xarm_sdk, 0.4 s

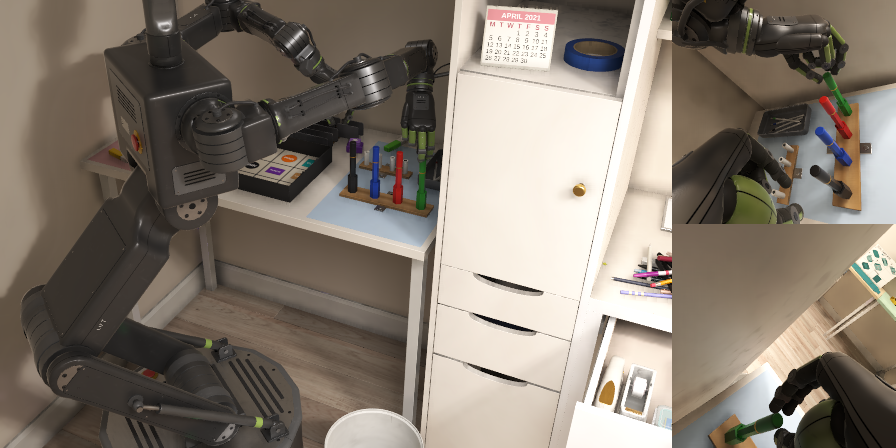R 559 -130 155, 0 0 -100, -54 -84 0, 12, tips 6 34 123, 24 57 124, 7 64 126, -10 41 57, -22 40 52. L 438 52 193, 0 -1 -100, -94 34 0, 8, tips 15 -30 125, 15 -64 126, 6 -43 74, -10 -40 66, -22 -40 59. Base. Camera -402 -1419 1006, 41 73 -55, 87 -49 0
right.set_servo_cartesian([559.0, -130.1, 155.0, 179.9, 0.1, -32.6])
right.set_gripper_position(106)
right.move_thumb(6.3, 33.7, 122.7)
right.move_index(24.0, 57.1, 123.9)
right.move_middle(6.7, 64.1, 125.8)
right.move_ring(-9.8, 41.1, 57.1)
right.move_little(-22.1, 40.5, 51.7)
left.set_servo_cartesian([437.9, 51.7, 193.1, 179.9, -0.5, -109.9])
left.set_gripper_position(72)
left.move_thumb(15.2, -30.4, 124.6)
left.move_index(15.0, -63.6, 125.9)
left.move_middle(6.1, -43.4, 74.1)
left.move_ring(-10.0, -40.5, 66.2)
left.move_little(-21.6, -39.6, 59.3)
base.move(0.0, 0.0, 0.0)

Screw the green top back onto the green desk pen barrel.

right.set_servo_cartesian([533.7, -148.8, 215.3, 179.8, -0.1, -32.1])
right.set_gripper_position(372)
right.move_thumb(13.0, 18.0, 123.9)
right.move_index(23.5, 75.3, 125.3)
right.move_middle(6.5, 75.1, 125.4)
right.move_ring(-9.8, 40.1, 63.0)
right.move_little(-21.5, 38.6, 58.6)
left.set_servo_cartesian([437.5, 52.7, 192.8, 179.9, -0.6, -109.9])
left.set_gripper_position(71)
left.move_thumb(15.3, -30.5, 124.8)
left.move_index(14.7, -63.5, 125.9)
left.move_middle(6.1, -43.3, 74.1)
left.move_ring(-10.0, -40.6, 66.3)
left.move_little(-21.4, -39.5, 59.3)
base.move(-0.1, 0.0, 0.0)
